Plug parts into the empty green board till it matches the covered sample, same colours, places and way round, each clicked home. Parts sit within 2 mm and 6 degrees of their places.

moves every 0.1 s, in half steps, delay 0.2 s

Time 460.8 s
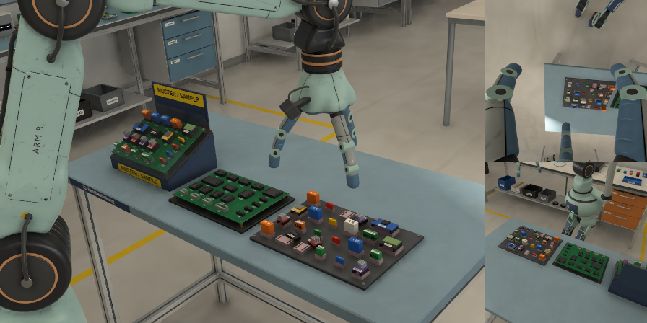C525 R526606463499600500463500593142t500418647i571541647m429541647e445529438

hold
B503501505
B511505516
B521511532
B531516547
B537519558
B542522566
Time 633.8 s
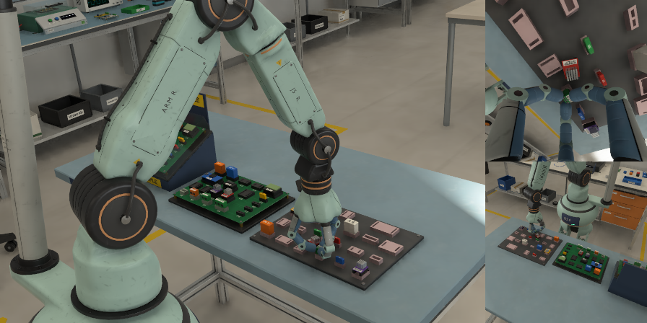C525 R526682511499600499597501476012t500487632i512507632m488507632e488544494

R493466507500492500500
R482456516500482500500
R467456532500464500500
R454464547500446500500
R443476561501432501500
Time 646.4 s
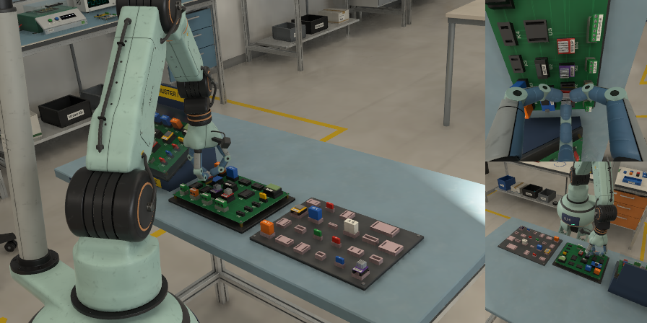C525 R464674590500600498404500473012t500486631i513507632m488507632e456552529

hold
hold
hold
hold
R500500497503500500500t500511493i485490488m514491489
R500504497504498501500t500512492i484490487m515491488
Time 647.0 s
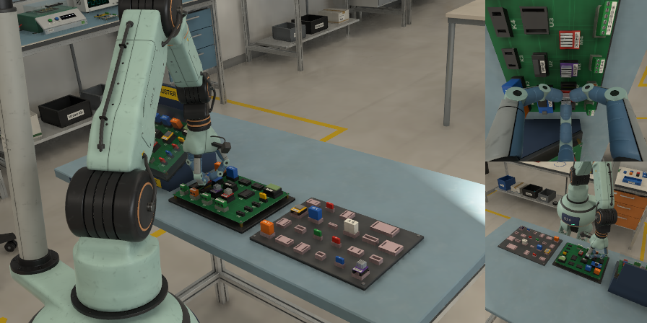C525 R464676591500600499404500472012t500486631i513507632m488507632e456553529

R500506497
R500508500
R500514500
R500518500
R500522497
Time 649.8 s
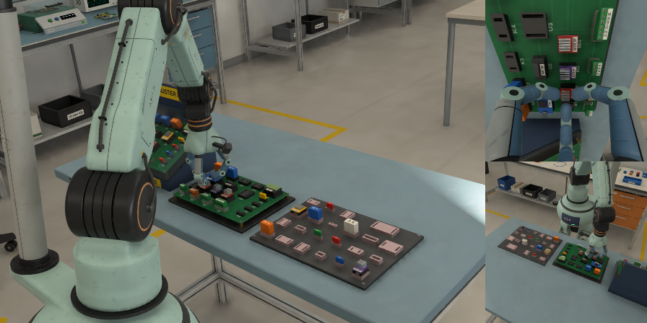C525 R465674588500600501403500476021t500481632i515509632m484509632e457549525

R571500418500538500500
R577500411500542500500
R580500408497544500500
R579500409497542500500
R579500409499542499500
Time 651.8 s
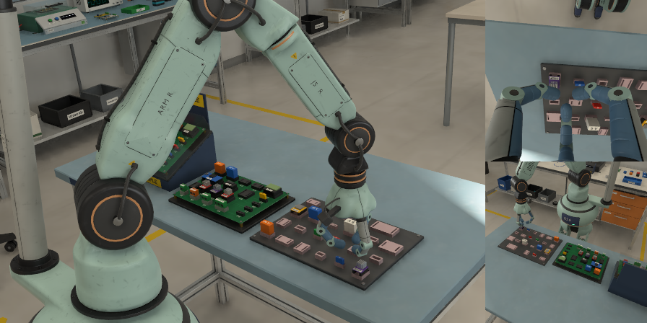C525 R543674497499600501469499595021t500481632i516510633m484510632e492543484

hold
hold
hold
hold
R500500500500502500500
hold
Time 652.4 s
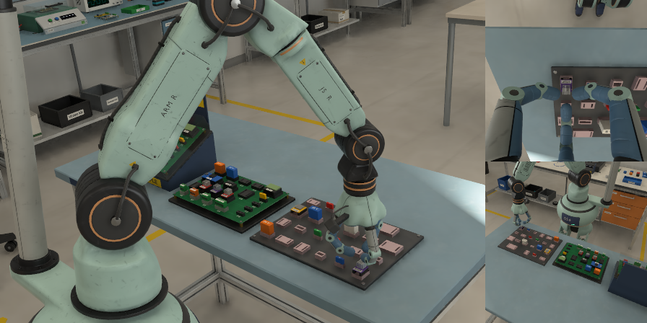C525 R545676495500600500472500596021t500481632i516510633m484510632e493544484

hold
R500510500t500497500i503501500m497501500
R501520501499500501500
R501526501i502501500
R500526500
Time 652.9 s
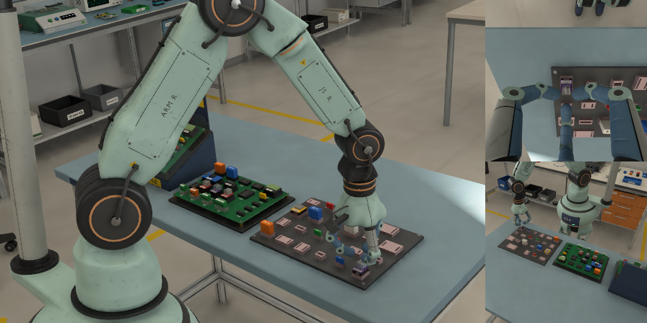C525 R545677495500600500473500596024t500480633i517510633m483510632e495545485

R497520500
R499512501
hold
hold
hold
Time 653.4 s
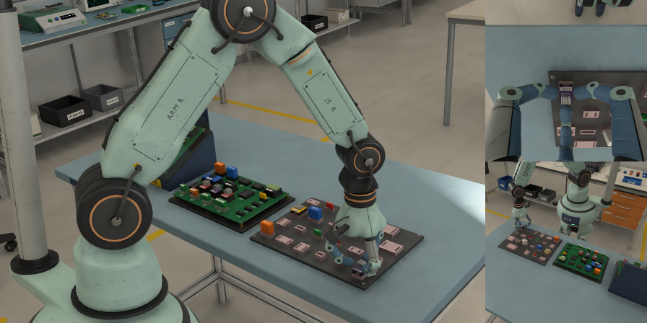C525 R545682495499600500472500596027t500479632i519511633m481511632e497547486

R500502500
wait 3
Rt500506500i495497500m504498500
hold
Rt500505500i495497500m504498500
Rt500504500i495497500m504498500
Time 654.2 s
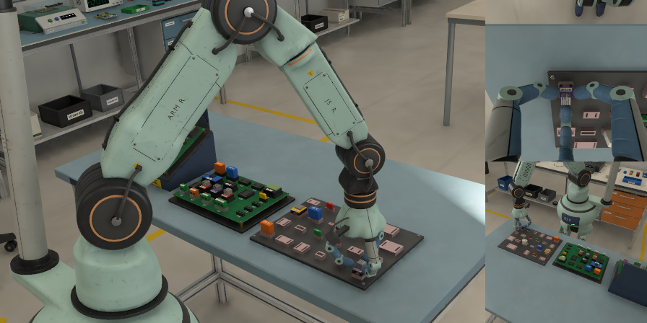C525 R545682495499600500472500596022t500482633i516509633m483510632e497548486

Ri495497500m504498500
Rt500498500i500500499m502499500
Rt500502497i494497495m504497496
Rt500507495i490494492m509495493
hold
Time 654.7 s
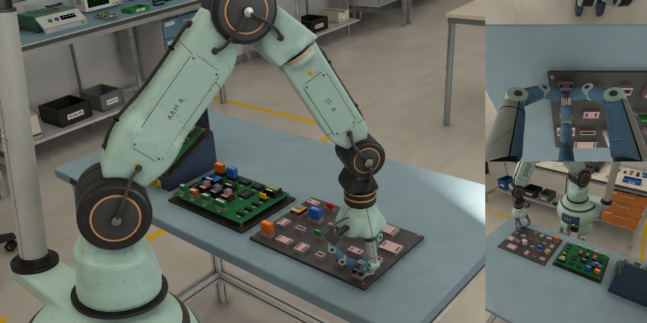C525 R545682495499600500472500596015t500484633i513507633m486508633e497548486

Rm508496495
R500496500
R500490500
R496476504
R488458513
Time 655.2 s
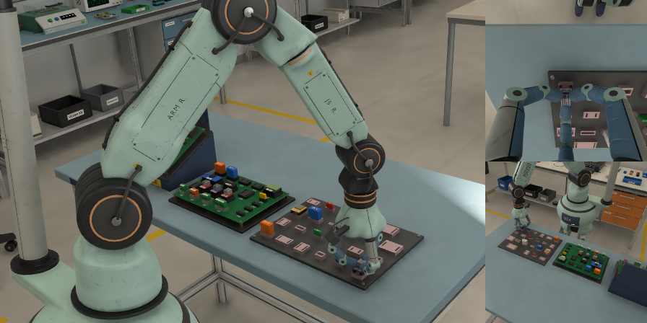C525 R545682495499600500472500596012t500486632i512507632m487507631e497547486

R473450529
R455452551
R440464570
R427478585i491494494
R421490591t500507496i490493493m510495494
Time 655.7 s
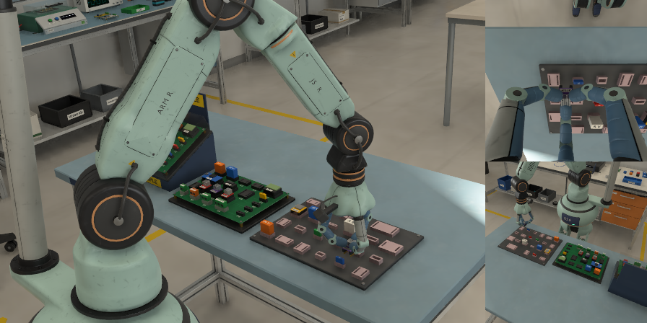C525 R537671504500600500472500596012t500486632i512507632m487507631e485539488

R418498593t500508495i489493492m511494493
R418500593t500509495i488492491m511494492
R418500593
R418500593
R417502595
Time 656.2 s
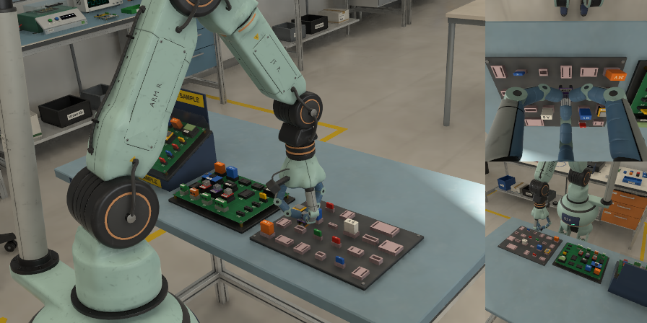C525 R516669528500600499472501596012t500486632i512506632m487507631e474537496

R418502593
R417500595
R418500593
R418500593
R417500595
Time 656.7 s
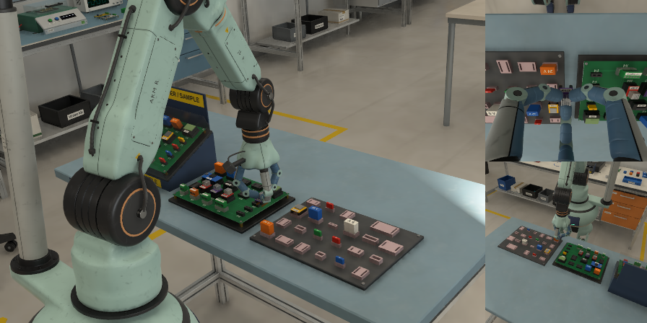C525 R494669553500600499472501596012t500486632i512507632m487507631e466539507

R417502595500500503500
R418502593
R418500593
R421502591
R428508580
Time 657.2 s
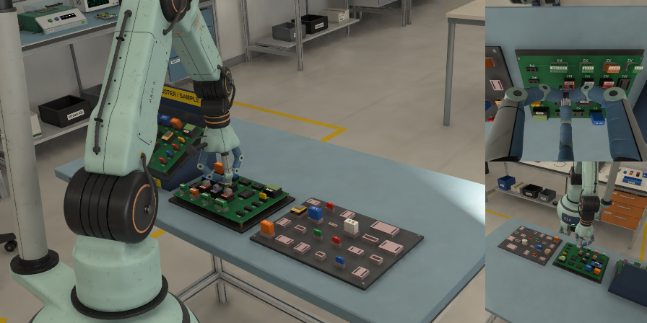C525 R472668579500600498472502596012t500486632i512507632m487507631e458546521

R442518566
R459530547
R477532528
R491526513t500507496i490493493m509495494
R497516503t500506496i492494494m507496495
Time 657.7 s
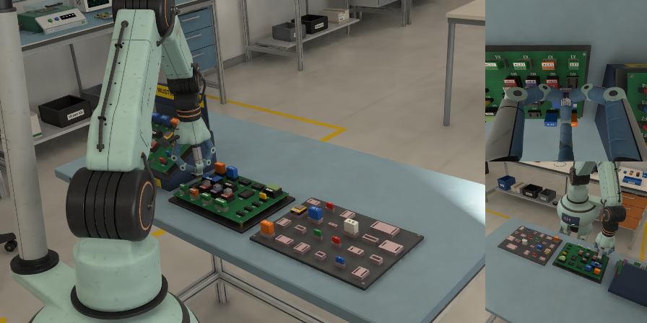C525 R456673597500600498472502596012t500486632i512507632m487507631e452555532

hold
hold
hold
hold
hold
R501502499503500500500
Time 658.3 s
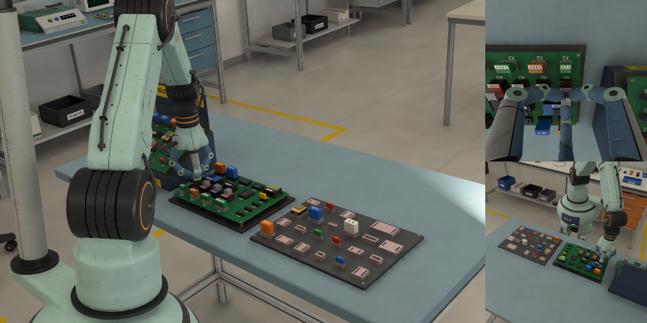C525 R456676597499600499472501596012t500486632i512506632m487507631e452556533

R501506499504500501500
R500510500
R501514501
hold
R500504500i491493494m508495495
Rt500507496i490493493m509494494
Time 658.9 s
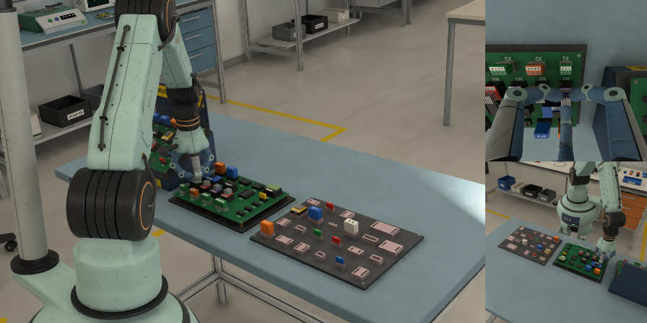C525 R456678598499600500472499596012t500486631i512506632m487507631e453556533

Rt500508495i489492492m510494493
Ri488492491m511493492
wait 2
R500500500t500511493i485490488m514491489
R500498500t500512492i484489487m515491488
R501498501t500511493i486490489m514492490
R501498501499500501500t500508495i489492492m511494493
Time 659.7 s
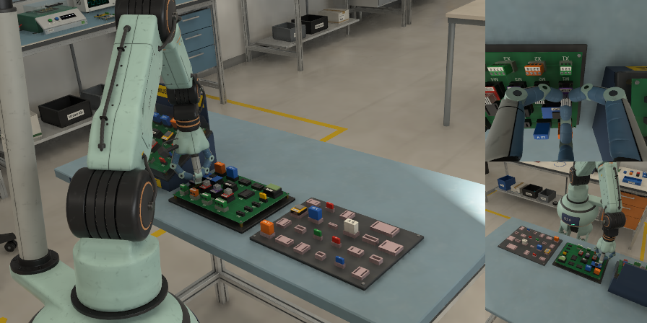C525 R456678598499600500472499596012t500486632i512506632m487507631e452556533

R501500501i489492491
R501504501
R500512500
R500518500t500509494i488491490m511493491
R500526500t500511493i486490489m513492490
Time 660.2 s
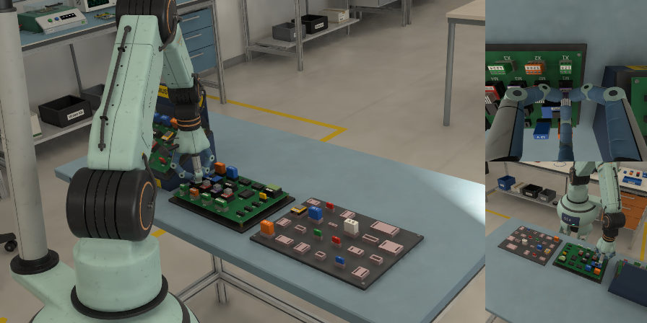C525 R456678598498600500472500596012t500486631i512506632m487507631e453557534

R499532499t500512493i485490488m514491489
Ri482491487m516491488
hold
R501508499
R501498499
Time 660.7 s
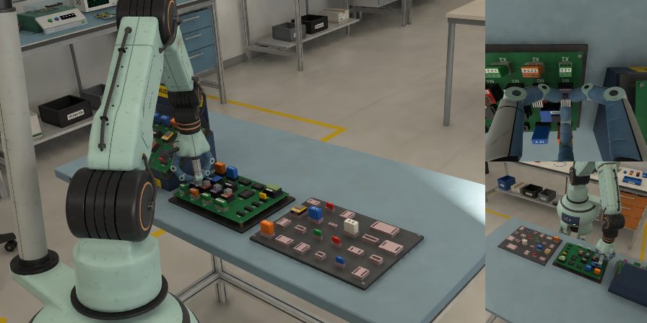C525 R456680598498600500472499596012t500485631i512506631m487507630e453558535

R500496500
hold
Rt500509494i486493489m512493491
Ri487493490m511494491
Rt500507495i489494492m510495493
Rt500502499i496498498m504498498
Rt500499500i501500500m499500500
R500498500t500497500i503501500m497502500
Rt500495500i504502500m496503500
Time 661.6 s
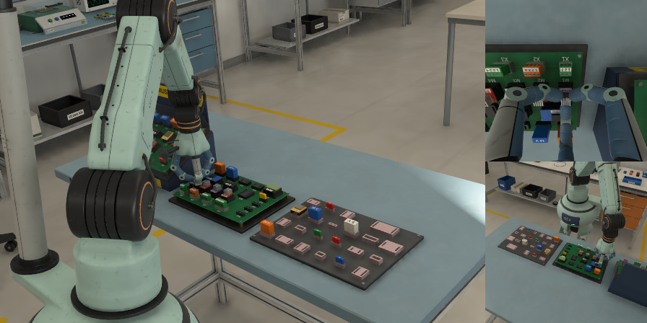C525 R456679598498600500472500596013t500485632i512507633m487507632e453557534

Rt500492500i507505499m493504500
Rt500495501i506504500m495503501
Ri503502500
hold
R500494500
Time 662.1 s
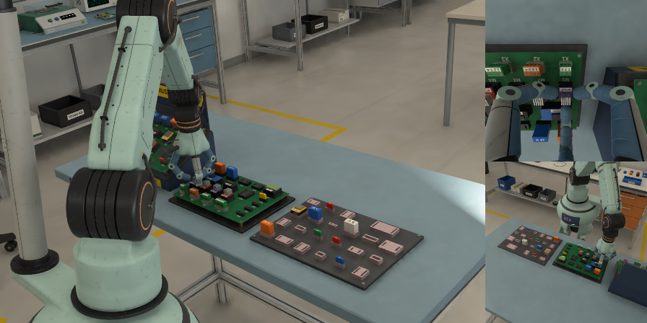C525 R456679598498600500472500596029t500477633i520511632m480511632e453557534

R504484498
R512476492
R525472485
R546480471
R568492457
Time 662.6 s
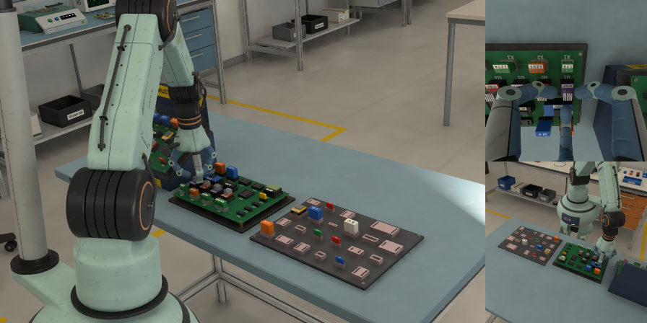C525 R458675597498600500472500596030t500477633i520511632m480511633e454554531

R589500446499500499500
R600500440
R604500435
R605500434
R605500431500500497500
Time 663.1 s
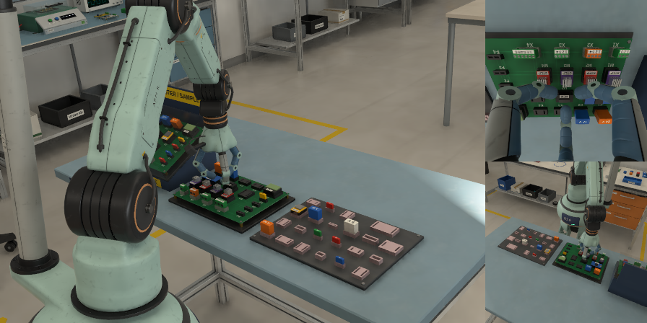C525 R479673583498600500472500596030t500477633i520511632m480511633e465549523

R605500434
R604500435
R597500440497500497500
R580502449
R560506462
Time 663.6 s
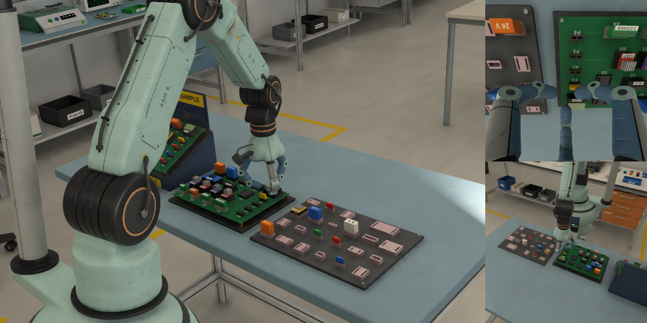C525 R507673565499600500472499596030t500477633i520511632m480511633e476548514

R536510479
R518514489
R506510497
hold
hold
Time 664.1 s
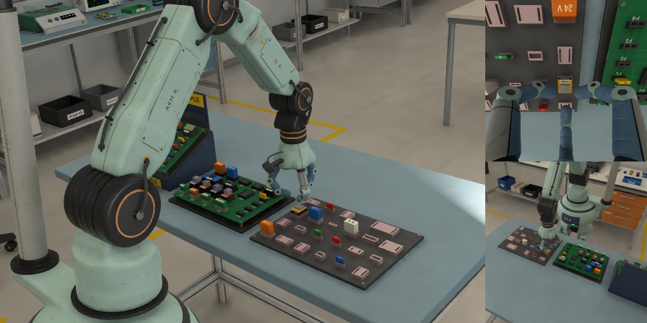C525 R519676558499600499472500596030t500477633i520511632m480511633e481550513

hold
hold
R500512500t500495500i505503500m495503500
R499526499
R499532499
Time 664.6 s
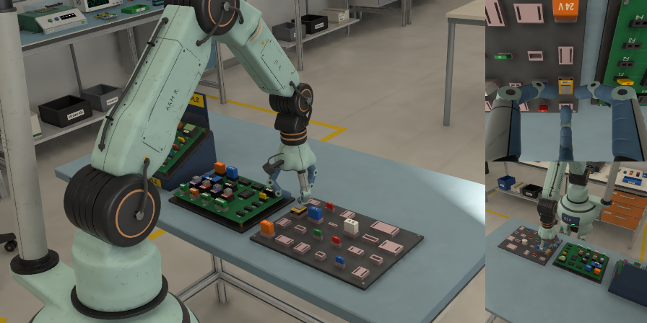C525 R519677558500600499472501596032t500476633i521512632m479512633e481550513

R500530500m499501500
R500522500
R500514500
hold
hold
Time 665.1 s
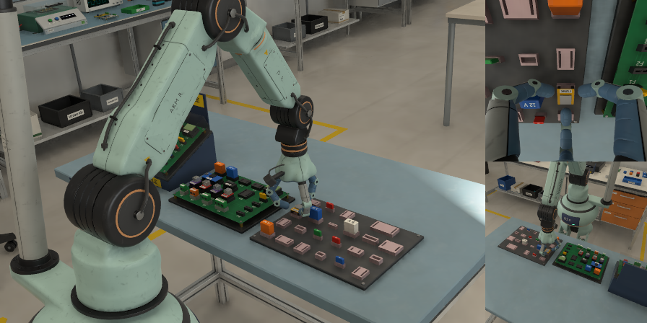C525 R519684558500600499472501596040t500472633i524514632m476514633e484554516

hold
R500502500
R500504500
hold
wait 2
Rt500506500i496498500m504497500
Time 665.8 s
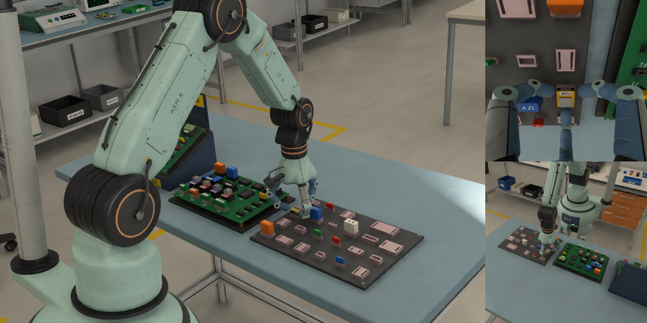C525 R519684558500600499472501596040t500472633i525514632m476514633e484554516

hold
Ri496498500m504497500
Rt500503500i496498500m505498500
Rt500498500i496498500m501500500
Ri496497500
Rt500502498i497498498m504498498
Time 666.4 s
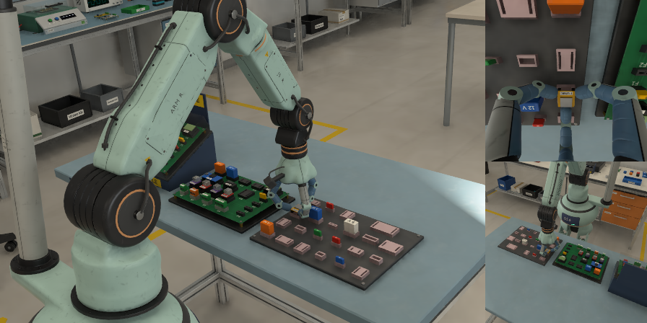C525 R519684558500600499472501596030t500477633i519512633m480511633e484554516

Rt500505497i495497496m507496496
R500496500i495497496m507496496
R500488500
R494476503m505497498
R485460510
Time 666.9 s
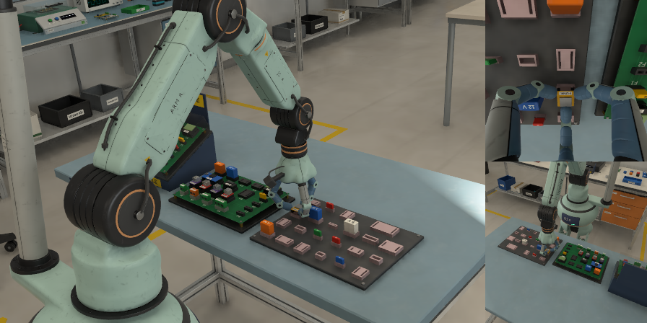C525 R519683558500600499472501596027t500476633i518511632m482510631e483553515

R470452524t500505498i496495497m503498499
R448452539
R427466555t500506497i495494497m503498499
R412484565
R412504565
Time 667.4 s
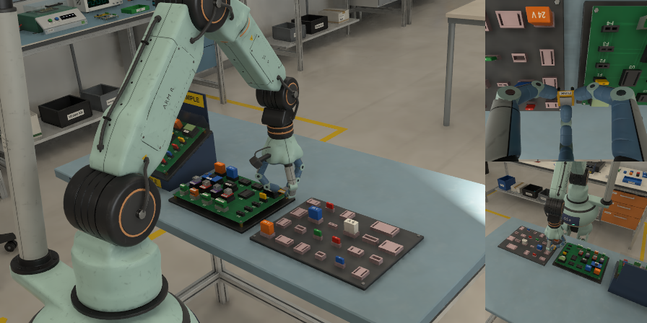C525 R508672566500600499472501596026t500477633i518512632m485509631e475548515

R421522558500500503500t500507497i495493496
R439528547t500507496i494492495
R461524530t500508495i493491494m503498498
R479516513t500507496i494492495m502499499
R493506504i495492496m501500500
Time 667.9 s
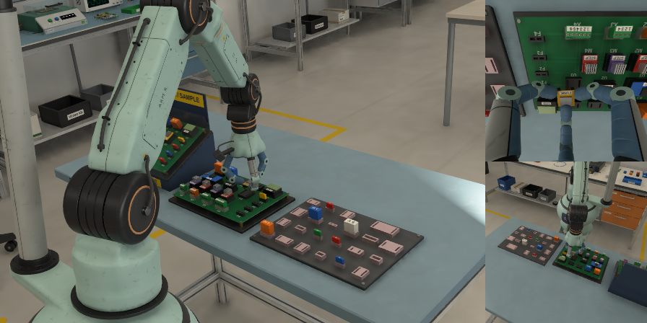C525 R489676580499600499472501596025t500477633i518511632m485509631e468552524

R499502501
Rm500500501
Ri495492495
hold
hold
R499502499501504499500
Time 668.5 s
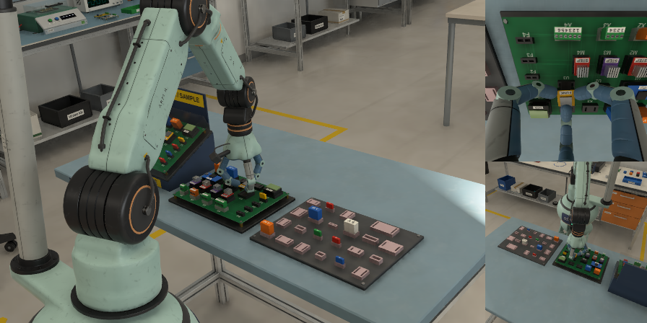C525 R488677580499600499472501596025t500477633i518511632m485509631e468552524

R496506499503508497500
R497510500501508499500
R499514499
hold
hold
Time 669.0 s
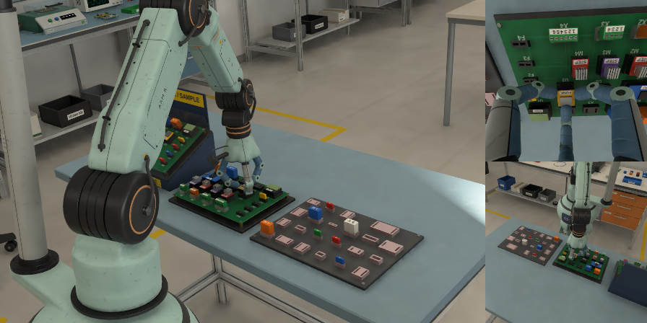C525 R488679580500600500477500597025t500477633i518511632m485509631e468552525

R500504500t500509495i493491495
Rt500509494i493490493m502499500
Ri492490493
Ri493490494
Rm501499501
hold
Rt500511493i491489492m503498500
R500506500t500512492i490488491
R500508500501498499500t500511493m504497499
R500512500i491488492
R500516500m503498500
